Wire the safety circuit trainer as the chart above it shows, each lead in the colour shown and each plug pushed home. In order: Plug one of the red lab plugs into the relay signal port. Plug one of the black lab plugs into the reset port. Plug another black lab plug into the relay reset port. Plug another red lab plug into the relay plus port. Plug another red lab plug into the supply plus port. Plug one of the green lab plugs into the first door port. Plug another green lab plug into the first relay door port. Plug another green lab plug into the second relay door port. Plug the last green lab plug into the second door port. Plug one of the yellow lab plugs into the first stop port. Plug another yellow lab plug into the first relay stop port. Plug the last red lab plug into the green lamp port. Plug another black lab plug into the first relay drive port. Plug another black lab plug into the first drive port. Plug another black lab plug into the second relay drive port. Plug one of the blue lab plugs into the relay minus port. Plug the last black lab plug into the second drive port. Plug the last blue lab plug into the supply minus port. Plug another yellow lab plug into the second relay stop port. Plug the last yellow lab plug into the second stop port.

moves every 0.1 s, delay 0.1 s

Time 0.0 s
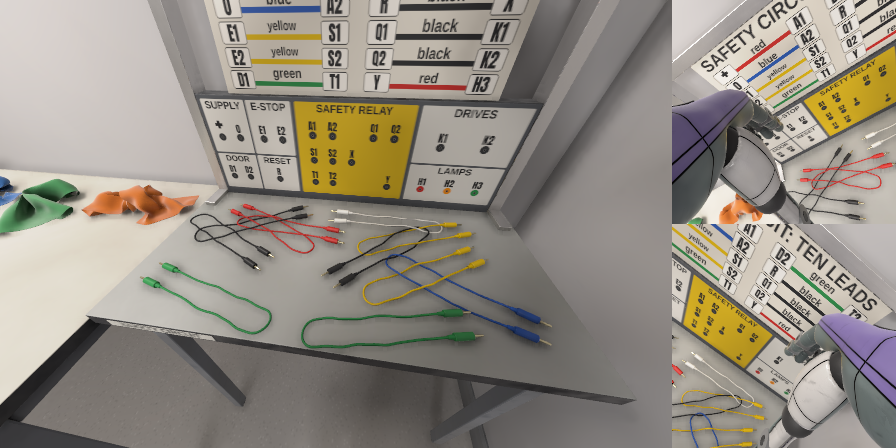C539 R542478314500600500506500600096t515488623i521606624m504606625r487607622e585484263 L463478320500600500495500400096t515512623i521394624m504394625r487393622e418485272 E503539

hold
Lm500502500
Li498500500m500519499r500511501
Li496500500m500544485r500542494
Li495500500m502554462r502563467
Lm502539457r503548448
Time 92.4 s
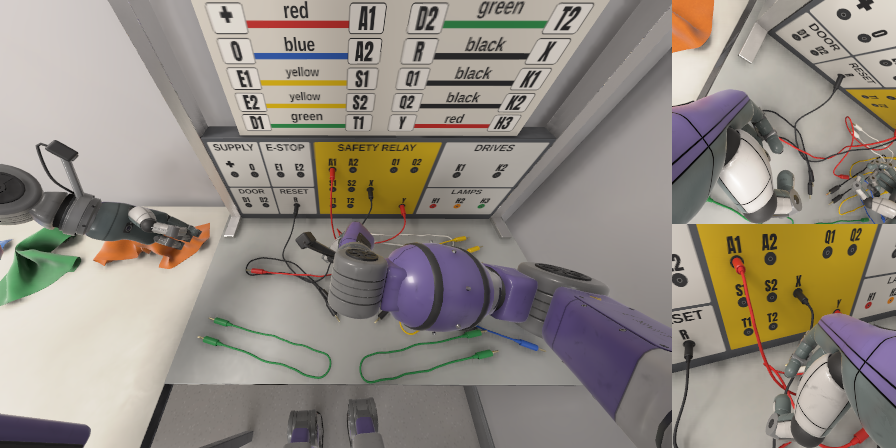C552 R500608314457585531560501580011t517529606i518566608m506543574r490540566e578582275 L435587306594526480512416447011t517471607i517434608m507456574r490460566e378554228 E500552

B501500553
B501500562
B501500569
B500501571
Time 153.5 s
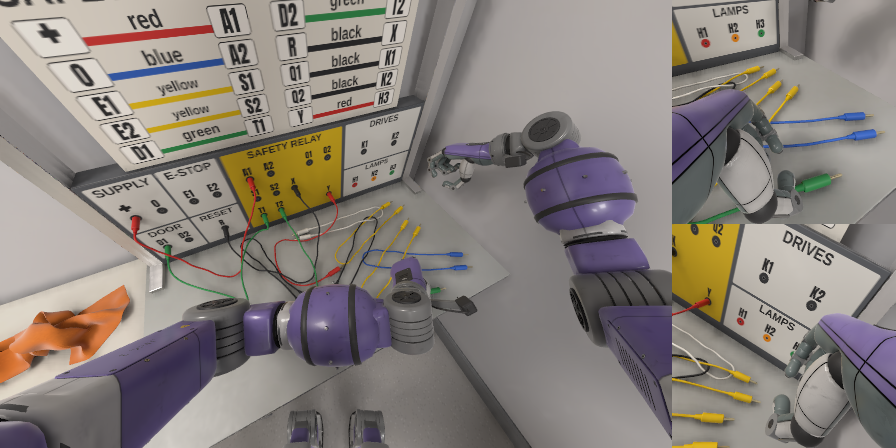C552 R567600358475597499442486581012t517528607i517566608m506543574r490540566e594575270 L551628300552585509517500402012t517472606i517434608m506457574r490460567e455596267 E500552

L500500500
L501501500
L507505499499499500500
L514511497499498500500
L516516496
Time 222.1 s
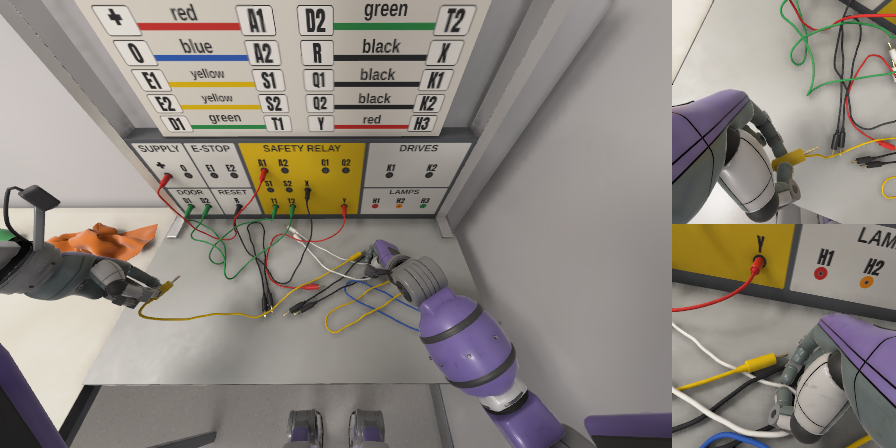C552 R521638318462592508520500598000t518536606i519555608m506543574r490540566e574604226 L428594280578557475542422454001t519464606i519443608m506454563r490457556e384565208 E500552

Rt499502500i500495499
Rt499503500i500495499
Rt500504500i501495499
hold
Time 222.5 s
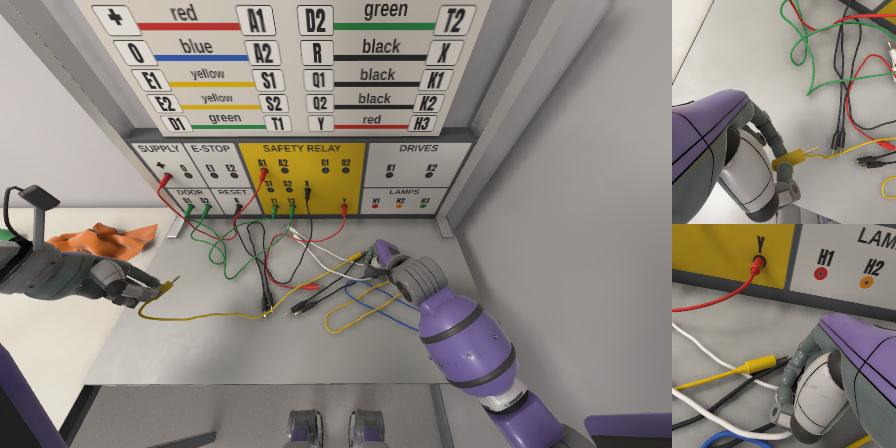C552 R521638318462592508520500598000t518538607i519551609m506543574r490540566e574604226 L428594280578557475542422454001t519464606i519443608m506454563r490457556e384565208 E500552

Rt500507496i501493495m500500499r500500499
Rt501515490i503486489m500500497r500500497
Rt503521485i505481484
Rm500500497r500500497
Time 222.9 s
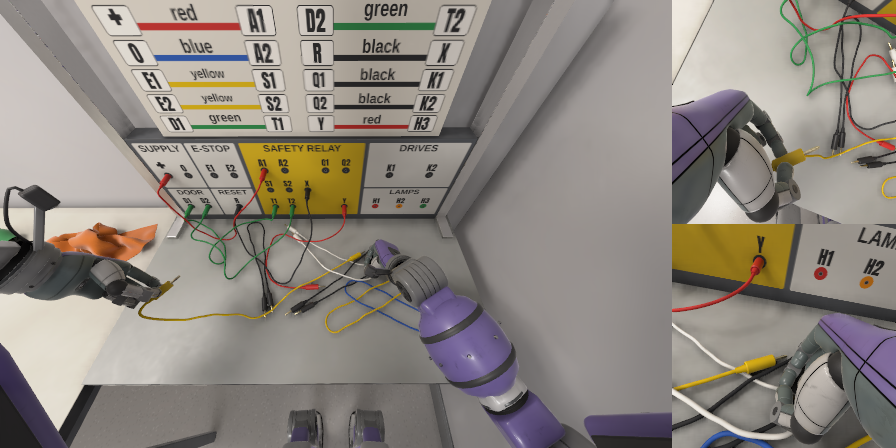C552 R521638318462592508520500598000t518538606i519551608m506543571r490540563e574604226 L428594280578557475542422454001t519464606i519443608m506454563r490457556e384565208 E500552

Rm500500497r500500497
Rm500500497
Rm500500497r500501497
Rm500500497
Rm500500497r500501497
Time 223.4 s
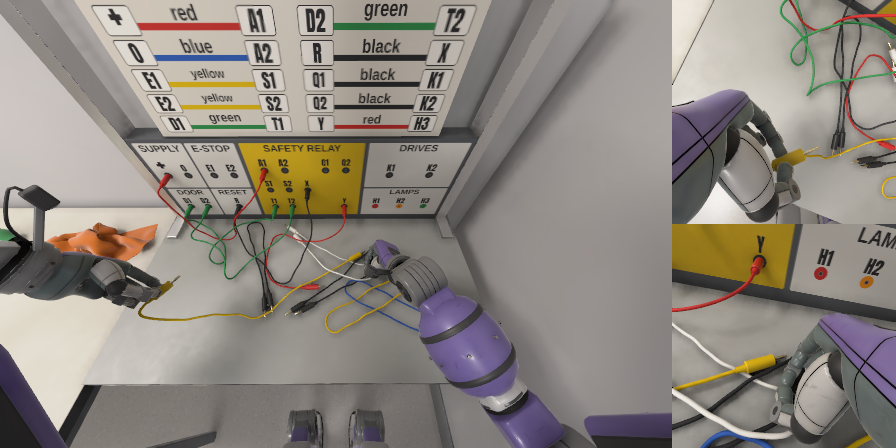C552 R521638318462592508520500598000t518538606i519551608m507543567r490541559e574604226 L428594280578557475542422454001t519464606i519443608m506454563r490457556e384565208 E500552

Rm500500497
Rr500501498
Rm500501498
Rr500501499
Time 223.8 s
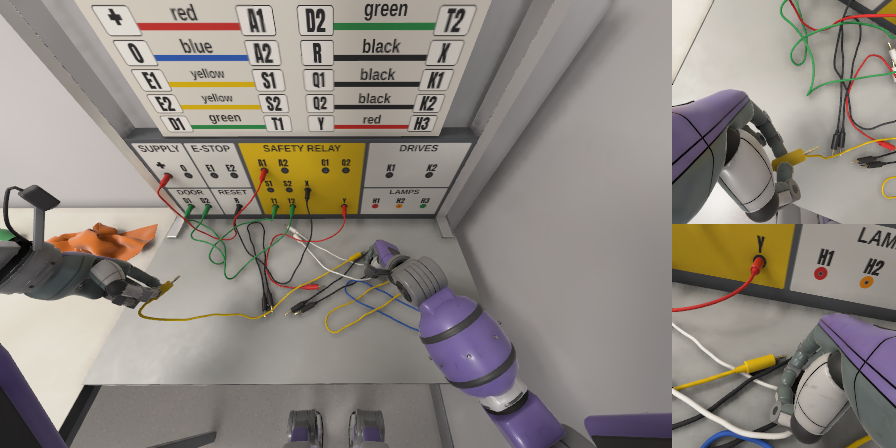C552 R521638318462592508520500598000t518538606i519551608m507543564r490542557e574604226 L428594280578557475542422454001t519464606i519443608m506454563r490457556e384565208 E500552

Rm500501499r500501499
R501502501 L499501500
R503503503 L497501499500499500500
R505503505500499500500 L494502498501498501500
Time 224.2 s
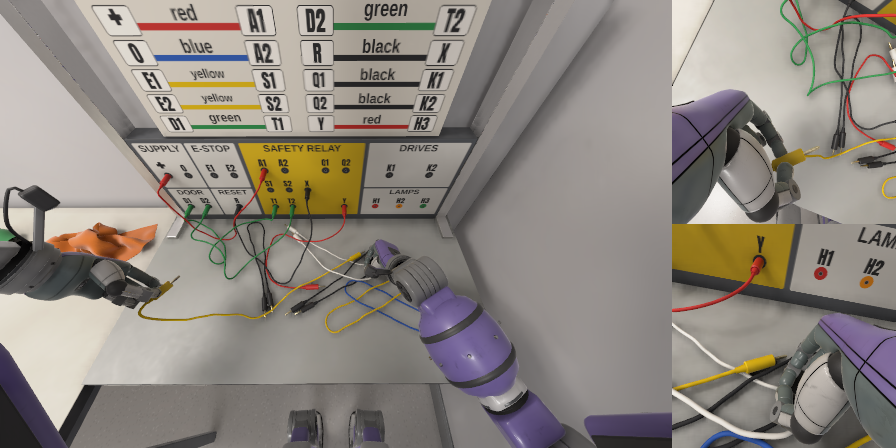C552 R521638319462592508520500598000t518538606i519551608m507545563r490543556e574604226 L427595280578557475543422454001t519464606i519443608m506454563r490457556e384565208 E500552

R508503507 L491503497501498502500
R510503508500499500500 L488503497501498502500
R511503509499498500500 L486504497502497502500
R513503510 L486505496502496502500
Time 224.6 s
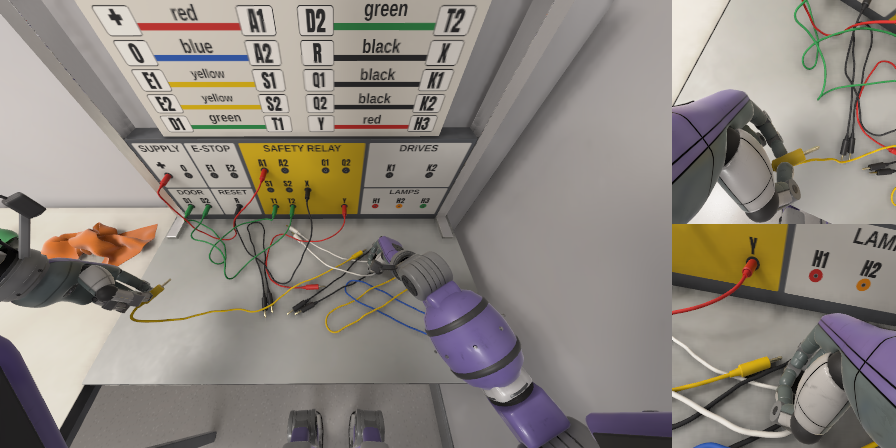C552 R524638322461592507518500598000t518538606i519551608m507545563r490543556e577603229 L422596278578560480546424454001t519464606i519443608m506454563r490457556e387567204 E500552

R513503510500498500500 L486505496502497502500
R511503509 L488504496501498502500
R509503507500499499500 L490503497501498502500
R506503505 L494501499501498501500
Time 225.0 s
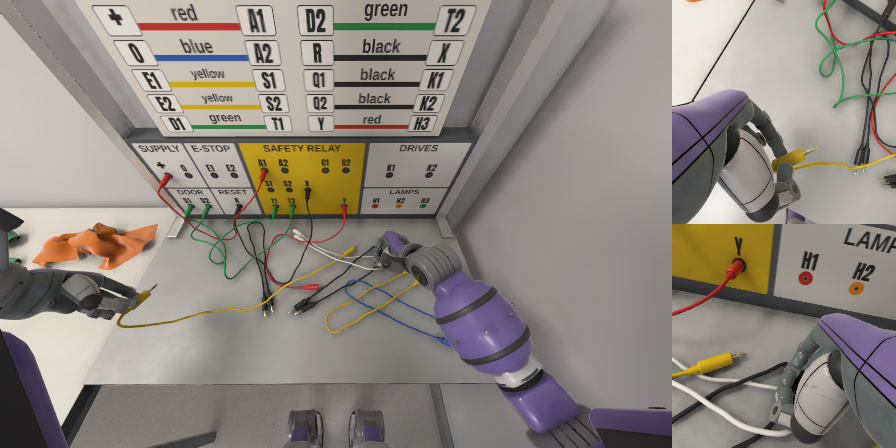C552 R529638325461592506515500599000t518538606i519551608m507545563r490543556e580602232 L417598277577562484550426455001t519464606i519443608m506454563r490457556e389568200 E500552

L497500500
hold
R502503500
hold
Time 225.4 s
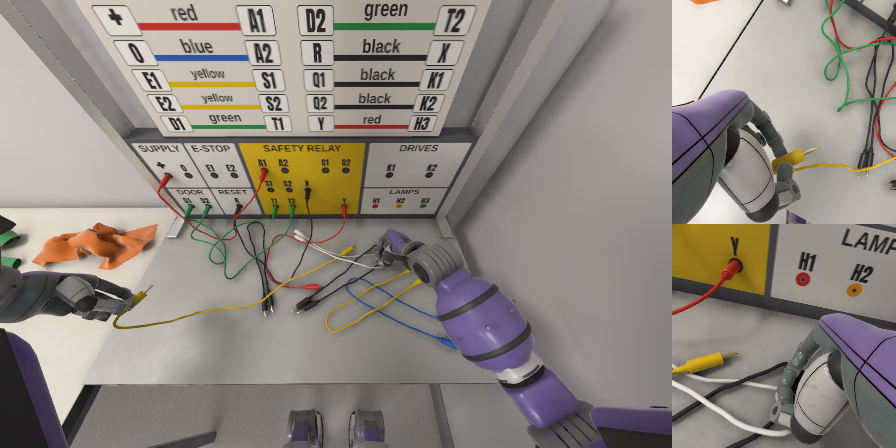C552 R529638326461592506515500599000t518538606i519551608m507545563r490543556e580602232 L416598277577562485551427455001t519464606i519443608m506454563r490457556e389569199 E500552

hold
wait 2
L500500500
R504503502499499500500 L496501499500499500500
R506503504 L492502498501498501500
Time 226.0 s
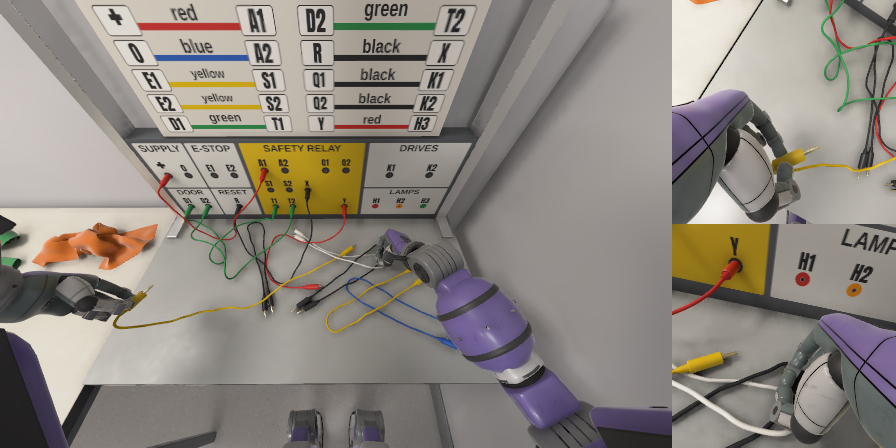C552 R530638326461592506515500599000t518538606i519551608m507545563r490543556e581601233 L416598276577562486551427455001t519464606i519443608m506454563r490457556e390569199 E500552

R509503507500499500500 L489504497502497502500
R511503509 L486504496502497502500
R511503509500498500500 L485505495501497502500
R510503508 L484505496501496503500
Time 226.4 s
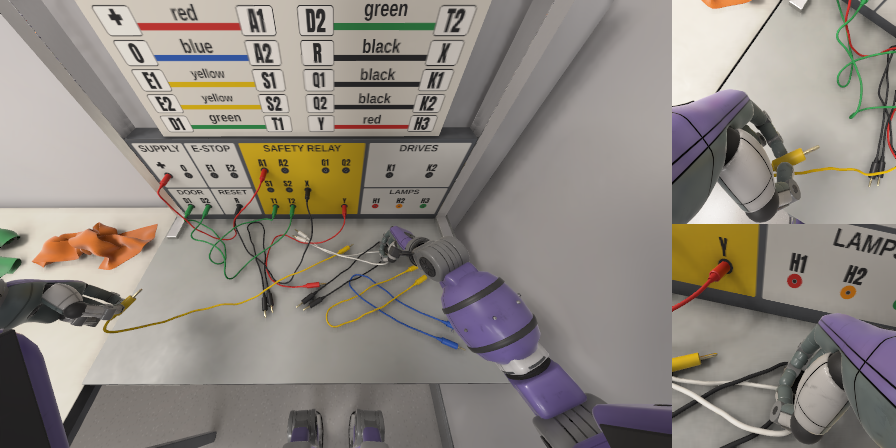C552 R533638329461592505513500599000t518538606i519551608m507545563r490543556e583600235 L410600275576565491555429455001t519465606i519443608m506454563r490457556e392570195 E500552

R511503509500498499500 L484505496502496503500
R511503509 L485504496502497502500
R510503508499498500500 L487504496501497502500
R508503506 L490503497501498502500
